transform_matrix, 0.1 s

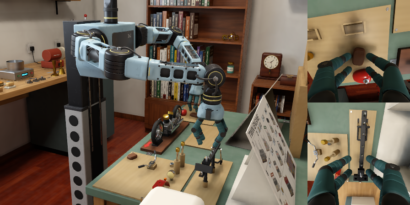R 597 -302 952, 0 2 -100, 100 5 0, 32, tips 19 -24 131, 19 24 131, -19 25 131, -19 -24 131. L 379 308 855, 0 0 -100, -14 -99 0, 32, tips 19 24 131, 19 -24 131, -19 -25 131, -19 25 131. Base. Camera 803 -1242 1370, -38 88 -29, 91 40 2
right matrix: -0.047 0.999 -0.004 0.597 0.999 0.047 0.024 -0.302 0.024 -0.003 -1.000 0.952; gripper: 0.032; thumb: 0.019 -0.024 0.131; index: 0.019 0.024 0.131; middle: -0.019 0.025 0.131; ring: -0.019 -0.024 0.131
left matrix: 0.990 -0.144 -0.004 0.379 -0.144 -0.990 0.001 0.308 -0.004 -0.001 -1.000 0.855; gripper: 0.032; thumb: 0.019 0.024 0.131; index: 0.019 -0.024 0.131; middle: -0.019 -0.025 0.131; ring: -0.019 0.025 0.131
base: 0.000 0.000 0.000

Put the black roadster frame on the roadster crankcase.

right matrix: -0.005 1.000 -0.002 0.608 1.000 0.005 0.003 -0.310 0.003 -0.002 -1.000 0.936; gripper: 0.033; ring: -0.019 -0.025 0.131
left matrix: 0.990 -0.144 -0.004 0.379 -0.144 -0.990 0.001 0.308 -0.004 0.000 -1.000 0.855; gripper: 0.033; index: 0.019 -0.024 0.132
